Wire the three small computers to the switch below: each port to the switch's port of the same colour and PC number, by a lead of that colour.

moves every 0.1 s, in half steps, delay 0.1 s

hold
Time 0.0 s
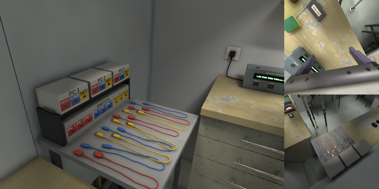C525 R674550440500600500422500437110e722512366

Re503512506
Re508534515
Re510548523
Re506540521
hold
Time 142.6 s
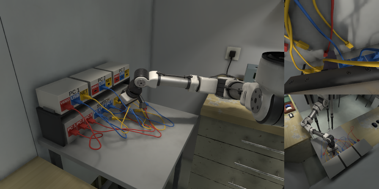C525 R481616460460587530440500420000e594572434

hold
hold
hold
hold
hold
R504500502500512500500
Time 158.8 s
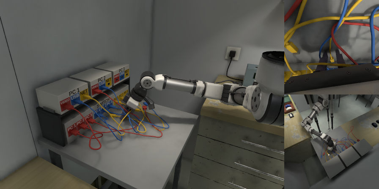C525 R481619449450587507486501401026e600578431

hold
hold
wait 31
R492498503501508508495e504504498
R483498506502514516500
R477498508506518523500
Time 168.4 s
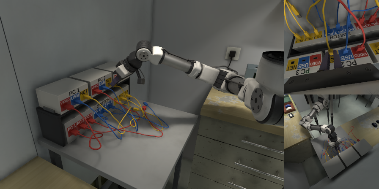C525 R471579456441575532453501412013e591565436

hold
R508500499
R521500492
R534502482
R543502474e541508492
R539502476e541508492
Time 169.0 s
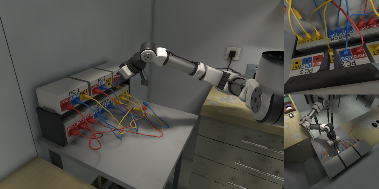C525 R476579454440573533453501412013e595566435

R530504485e531506493
R508506497e510504497
R492508503e494500501
R487506505
hold
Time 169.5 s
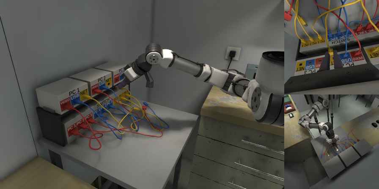C525 R479581452441574532453501412013e600568434

hold
hold
hold
R483496510500500502500
R468492519
R466490518
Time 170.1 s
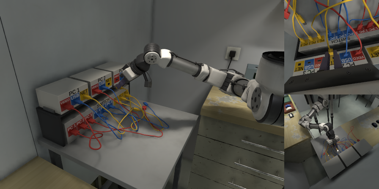C525 R477580453440573532453500412013e599567434

R474492513
R481496510
R485500508
R487500509
R487500507
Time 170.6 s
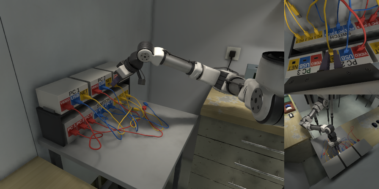C525 R471579456440573532453500412013e592566436

R487500507500502502500
R487502509502502502500
R485502510
R483504510502500502500
R478504514502500504500e492498501
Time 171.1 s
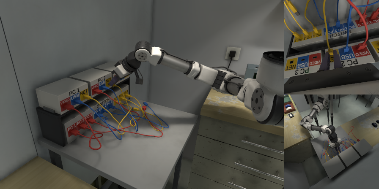C525 R469579457440573533452500412013e590566436

R476506514503500506500
R480506514
hold
R480506514
hold
R485504510504500504500
R491502507502500502500
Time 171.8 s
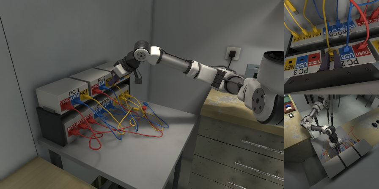C525 R468579458440573532452500412013e589565436

R496502504
R498500502502500502500
R498500502
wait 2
R496500504
R491500505500500502512
hold
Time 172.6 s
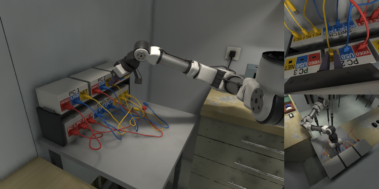C525 R468579458440573532452500412013e589565436

hold
hold
R496504504
hold
R502500500
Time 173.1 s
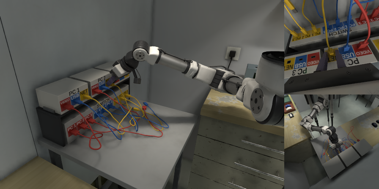C525 R467579458440573532452500412025e588565436

R511492495
R521484488
R538474480
R549470473500502498475e542488499
R551474479498512498500e534484500
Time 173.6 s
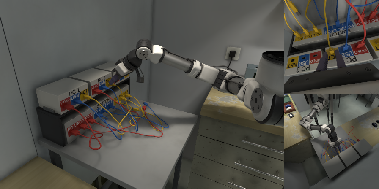C525 R471576456440573532452500412025e592565436

R544486485496522498500e518484500
R537494490494530495500
R539498492492536495500
R539500494492538495500
R539502494492538495500
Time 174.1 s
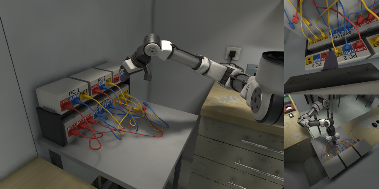C525 R483573452449576541436498423000e597561436

R541502492492536495500
R541500490492536495500e496484504
R541500492492536495500e496478504
R539502492492538495500e497466506
R539502490492538495500e501454506
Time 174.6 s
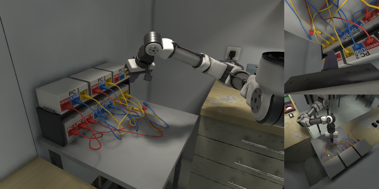C525 R493573451467580550414497449000e596558437

R541502488493536493500e504446504
R541500490493536493500e504442502
R541500490492536495500
R539504490492538495500
R535506492492534495500
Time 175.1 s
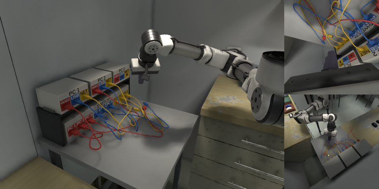C525 R504573448488584552402499479000e597546438

R524512499494524497500
R515516506
R507512507500504500500
hold
hold
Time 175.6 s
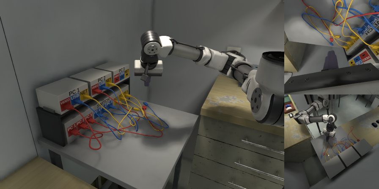C525 R510576448499586550400500497000e596548438

R501512506e508488499
R504526517e518472498
R505550533e529460495
R505570545e521488496
R503584551498500500500
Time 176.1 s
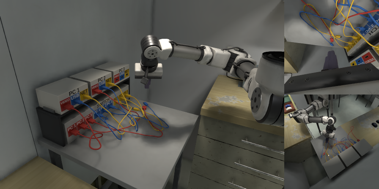C525 R510581452499586551400500497000e599543437

R501588550e510542497
R501594550e506542497
R499590550e500536498
R499584548e500550496
R499572542e501554494
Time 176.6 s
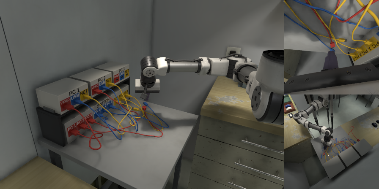C525 R510604465499587550400501498000e601552437

R501554530
R500538520500500500532
R499518510
hold
hold
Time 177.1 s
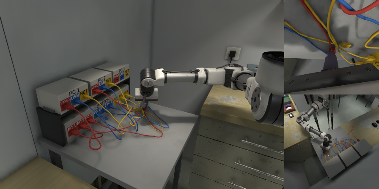C525 R510616472499587550400501498000e601560436

hold
hold
hold
hold
R498506504
R497512508502498500500
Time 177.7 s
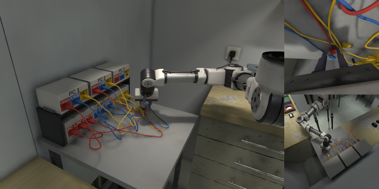C525 R510616472499587550400500497032e601560436

R497516510
R497514510500498500500
hold
hold
hold
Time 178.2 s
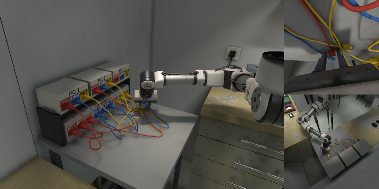C525 R509619474498587550400501496032e600562435

R500500500500500500468
hold
hold
hold
hold
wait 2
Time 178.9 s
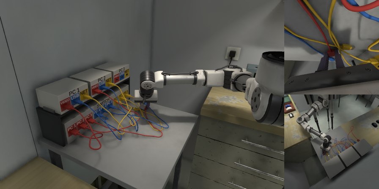C525 R509619474498587550400500496020e600562435

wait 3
R499490494
R500474484
R501448470e504470504
R502428460
R498420460
R496428465500498500500
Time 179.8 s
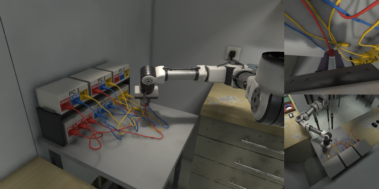C525 R510610469498586550400500496020e601557436

R492446477500490500500
R492464485500482500500e512478499
R491474491500472500500e516478498
R490478495500466500500
R490478497500462500500
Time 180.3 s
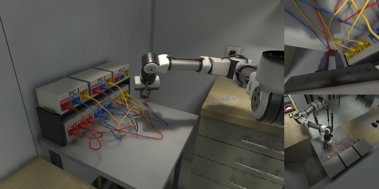C525 R508597463492586550401500484020e603551436

R488476495500462500500
R490478495500462500500
R488478495500464500500e521490494
R488478497500464502500e523488492
R486478497500462502500
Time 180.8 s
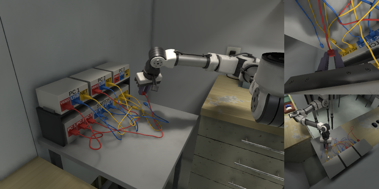C525 R505591461477586545412501453020e609549435

R486480497500462500500
R486484497500462500500
R486482498500464500500
R486482498500464500500
R484484500500462500500
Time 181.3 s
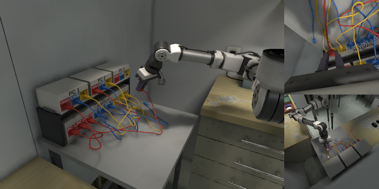C525 R502586461463586534432500426020e613548434

R482486502500464502500
R475486507500476500500
R464484512500490500500e468486513
R449488521e450480517
R442494530
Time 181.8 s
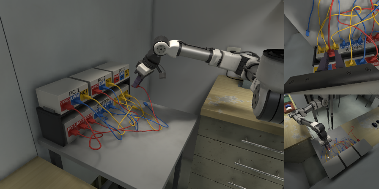C525 R496582462456586524452500412020e610548435

R451494529
R466500520502500500500
R483500510
hold
hold
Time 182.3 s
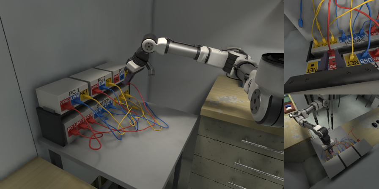C525 R485581467456586525452501412020e599546437

hold
hold
R494496503502500504500
R485492508501498506500
R478490514
R474494513500500502500
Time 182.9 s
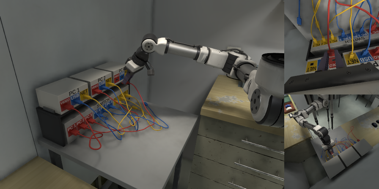C525 R484580468454585525453500412020e599547437

R479498512
R483500510
R487500509502500500500
R487502507e490496501
R487502507502500502500e492492501
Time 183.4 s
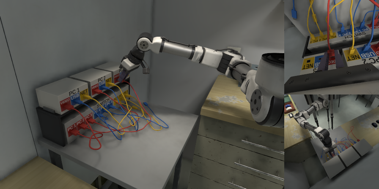C525 R479580471453584525453500412020e594547438

R485504508e490496501
R481504510502500504500
R476506514
R479506512504500504500
R483506510
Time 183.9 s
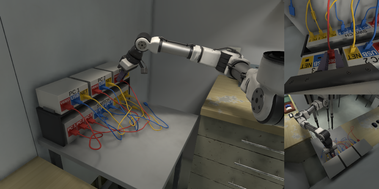C525 R477580472452584526453500412020e591546438

hold
R485506508
R489504505502500502500
R496502502500500500500
R500500500
R502500498500500500500
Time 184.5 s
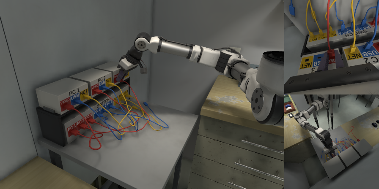C525 R477580472453584526452500412020e591546438

hold
hold
R496500500
R494500503498500500512
R492500503
R494500503500500500500
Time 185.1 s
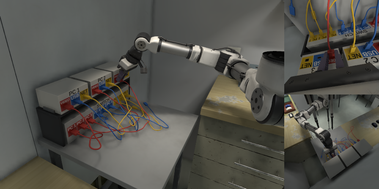C525 R477580472453585526452500412020e591546438

hold
hold
hold
R502498498
R509492495
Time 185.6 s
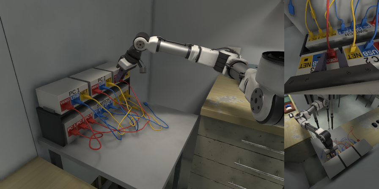C525 R476580472453585526453500412032e590546438

R517484490
R536470482
R555462474500500500468e555482492
R576468466500498500500e576486486
R590484464498496498500e589496479
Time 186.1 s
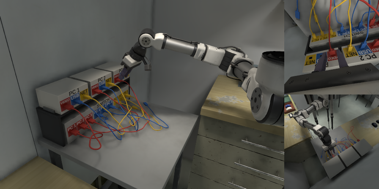C525 R481575470453585526452500412032e597544438

R599498462498494496500e593508474
R601502463498494496500e592512470
R599502462498494496500e590510464
R594506464496494496500e585510461
R578504470
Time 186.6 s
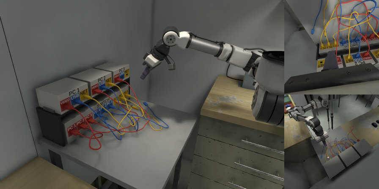C525 R507573460454586524456501410000e621545431

R556506480498496498500
R527512491
R508518499
R498514500
hold
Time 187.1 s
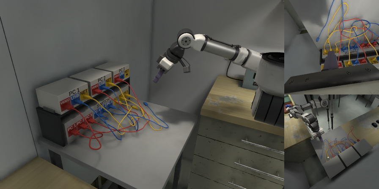C525 R519575455455587521459501409000e631548425

R500500500
hold
R498500502
R491500511500506500500
R479498524500514500500
R463498540500526500500e455476525
